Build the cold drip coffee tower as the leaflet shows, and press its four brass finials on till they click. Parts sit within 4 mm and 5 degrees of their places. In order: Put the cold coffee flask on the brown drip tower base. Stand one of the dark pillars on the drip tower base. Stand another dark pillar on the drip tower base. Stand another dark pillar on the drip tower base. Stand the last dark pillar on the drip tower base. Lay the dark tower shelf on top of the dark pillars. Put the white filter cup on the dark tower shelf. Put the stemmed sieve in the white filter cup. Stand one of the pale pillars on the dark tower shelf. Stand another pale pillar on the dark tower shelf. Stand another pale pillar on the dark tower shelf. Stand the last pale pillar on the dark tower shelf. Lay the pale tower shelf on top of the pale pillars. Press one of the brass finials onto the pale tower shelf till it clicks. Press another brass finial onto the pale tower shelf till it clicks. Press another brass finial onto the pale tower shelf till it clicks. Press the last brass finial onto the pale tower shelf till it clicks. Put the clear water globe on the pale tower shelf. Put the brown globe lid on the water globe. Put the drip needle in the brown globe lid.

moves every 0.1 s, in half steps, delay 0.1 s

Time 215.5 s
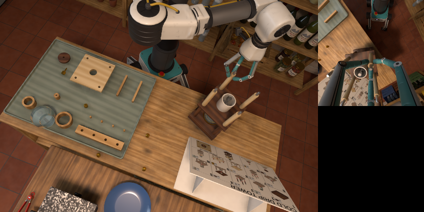C566 R599687368501600498600499508017t500486700i513507700m487507701e507618362

R501498502t500501500i500499500m501500500
Rt500499500i500500501m500500501
Ri501500500m499500500
Rt500498500i501501500m499500500
Rt500498500i501501499m498501499
Rt500497500i502502500
Rt500493500i506503500m493504500
Rm494504500
Ri504502500
Rm500501499
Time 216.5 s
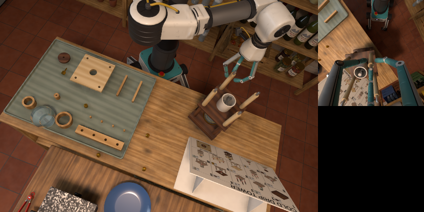C566 R599687368501600498600499508032t500477700i519511700m480511700e507618362

hold
R499498504
hold
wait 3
R501484504
R499470504
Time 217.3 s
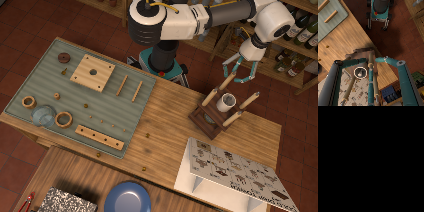C566 R599687368501600498600499508033t500477700i520511700m480511699e507618362

R502452506
R500444506
R502442506
R501448504e501468502
R501464504e496480501
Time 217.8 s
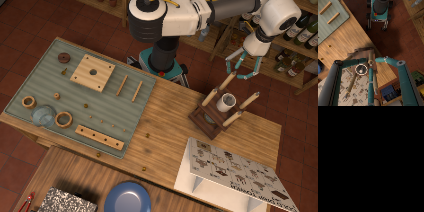C566 R599679368501600498600499508033t500477700i520511700m480511699e507615362

Re496486501
hold
hold
hold
hold
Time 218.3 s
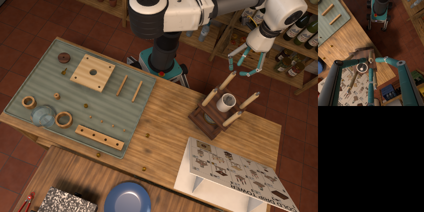C566 R599675369501600498600499508033t500477700i520511700m480511699e507611362

R499476502t500495500i505503500m495503500
R490454503t500489500i509506500m490505500
R463442496500506500500t500485500i513508500m486508500
R431448491500514500500t500484500i514508500m485508500
R398480483500526500500t500484500i515508500m485509500
R377512479502532499500t500486500i513507500m488507500
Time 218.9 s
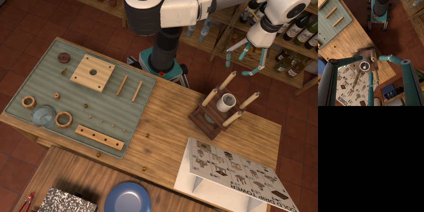C566 R592667367501600498600499504071t500458700i536521700m464521700e499608363

R367540478502536501500
R364556476502534501500e363528537
R367562478501534502500
R367564478500534500500
R367564478500534500500
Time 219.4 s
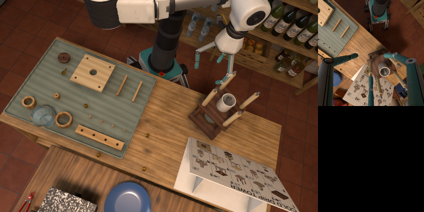C566 R569674363501600499598499483094t500447700i546527700m454526700e478613368

R367564478500534500500
R365564478501534502500
R365562480501534502500
R365564485501534502500
R364564491501534502500
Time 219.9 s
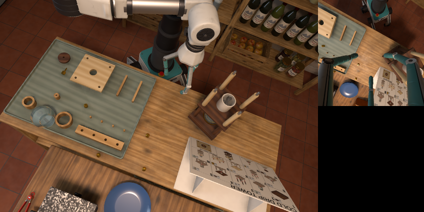C566 R539689358501600499591499458094t500447700i546527700m454526700e449620386

R364564497500536500500
R364564505500536500500
R365564516500534500500
R365564524501532502500
R366562534499532502500
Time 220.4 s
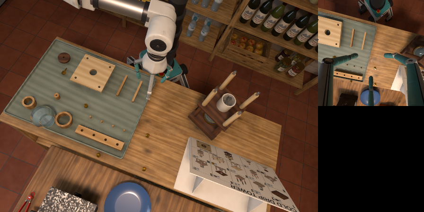C566 R515701357501600500579499439094t500447700i546527700m454526700e434620402

R368560542499532502500e435482616
R372560553500530500500e443482620
R374558561500530500500
R377558566500530500500
R378560568500530500500
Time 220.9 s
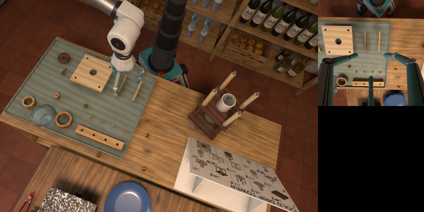C566 R486715367500600500563500422094t500447700i546527700m454526700e420615429

R380564568500532500500e476476605
R386570566500530500500
R404586557500526500500
R427598544501518502500
R454598528e501510487
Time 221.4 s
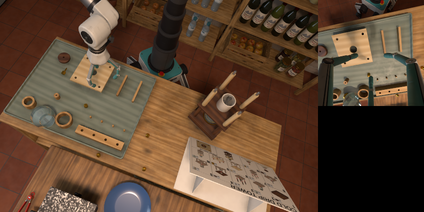C566 R464729379501600500546500411094t500447700i546527700m454526700e417611445

R475584515501506502500
R490556509
hold
hold
R502500501
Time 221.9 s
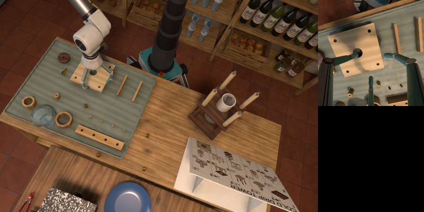C566 R459743382500600501543500410094t500446700i546527700m454526700e417613441

hold
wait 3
R504498499
R503498497
hold
hold
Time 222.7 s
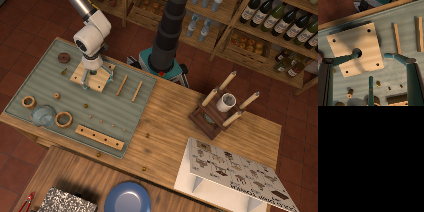C566 R459743381500600500543500410094t500446700i546527700m454526700e417613441

R502498501
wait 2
R502510501
R502522501
R502534501
R503536503
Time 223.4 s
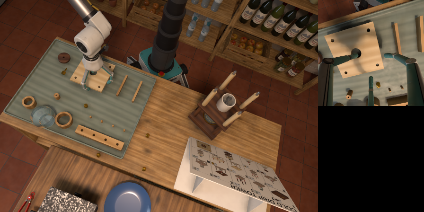C566 R459746381500600500543500410094t500446700i546527700m454526700e418614438

R503526503
hold
hold
hold
hold
Rt500513500i489494500m511494500
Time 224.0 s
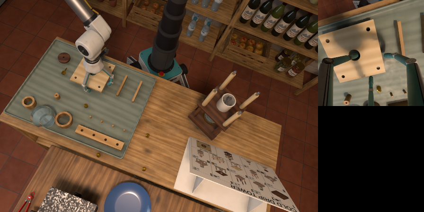C566 R459750382500600500543500410094t500446700i546527700m454526700e418615436

hold
hold
Rt500508499i492495499m506496500
Rt500512498i488492498m510494499
Rt500516498i485490497m513491498
Rt500519497i483488497m516489497
Ri484487497m517488497
Rt500519497i485486497m516488497
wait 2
R502480501
R502462501e494496524
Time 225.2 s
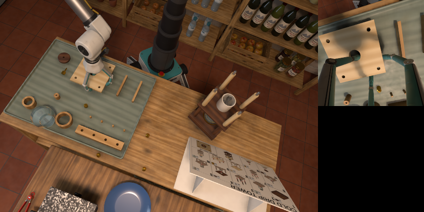C566 R459750382500600500543500410076t500457699i539523700m462523700e418615436

R502444501
R502436501
R501450504500500500500
R501468502
hold
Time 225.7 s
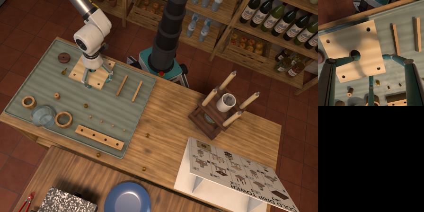C566 R460740382500600500543500410076t500457699i539523700m462523700e417612443

hold
R502496501
hold
R512492497
R526480488500502500500
R550464477500504500500
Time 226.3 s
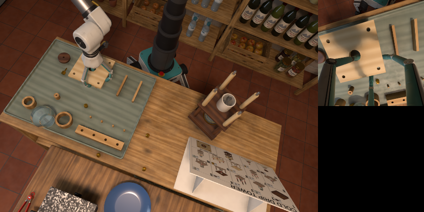C566 R460739381500600500543500410076t500457699i539523700m462523700e417612443

R573448465500506500500
R591434455501508502500e509522450
R604426449502510501500
R612420447502510501500
R615418451502510499500
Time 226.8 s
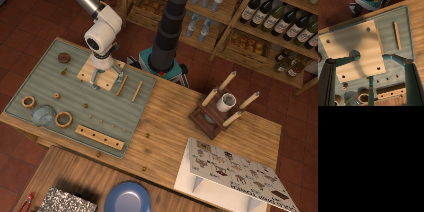C566 R473730374500600500539500408076t500457699i539523700m462523700e418615436

R617416452500508500500
R616416454500508500500
R617416456501510502500
R617416458500510500500
R620416460500512500500
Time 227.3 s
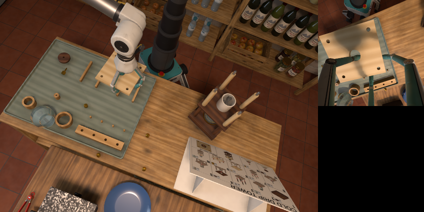C566 R495714364500600500533500406076t500457699i539523700m462523700e425619418

R618416462500512500500
R619416464502512499500
R619414466502512499500
R619414466502512499500e581488406
R620414468500512500500
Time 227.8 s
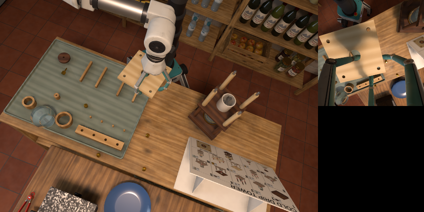C566 R521697355500600501524501403076t500457699i539523700m462523700e441619393

R620414468500512500500
R620414470500512500500
R620414470500510500500
R621414472500510500500e604460435
R621416472500510500500
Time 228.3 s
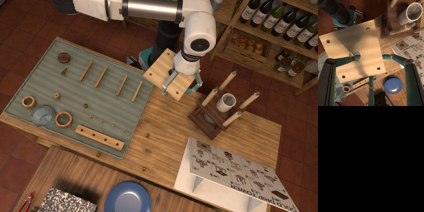C566 R544680348500600501517501401076t500457699i539523700m462523700e461615377

R621414472500512500500
R621414472500512500500
R621414472500510500500
R619414472500510500500
R619414472500510500500
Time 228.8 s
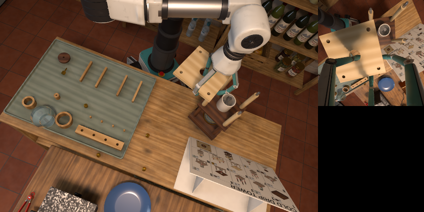C566 R568664341500600501509501400076t500457699i539523700m462523700e485606367

R621418472500512500500
R625422471499512498500
R615460473500512500500e617470496
R598518478
R566574485498506501500
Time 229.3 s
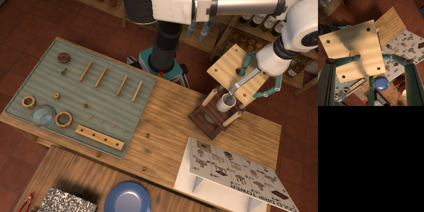C566 R592651334500600502501502400076t500457699i539523700m462523700e510599364

R537610492
R515612496
R504598501
R501570504499500498500
hold
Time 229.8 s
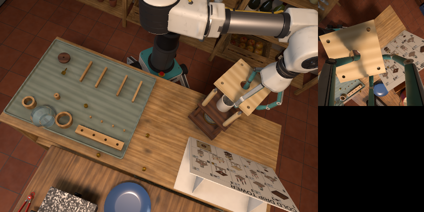C566 R599669332499600501499501400076t500457699i539523700m462523700e513607363

hold
hold
R501498504
hold
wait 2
R500496506
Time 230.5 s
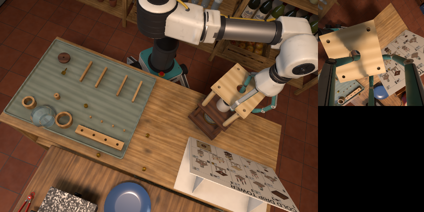C566 R599675332500600501499501400076t500457699i539523700m462523700e512610362

R500496508
hold
R500496506
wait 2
R499500504
R500504506
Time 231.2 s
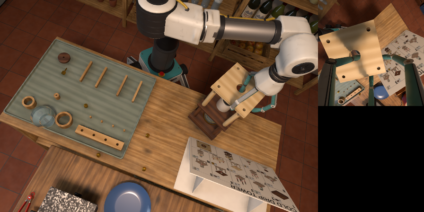C566 R599675333500600501499501400076t500457699i539523700m462523700e512610362

R500508506
R499508504
R499510504
R499510504
R501518504e502502499
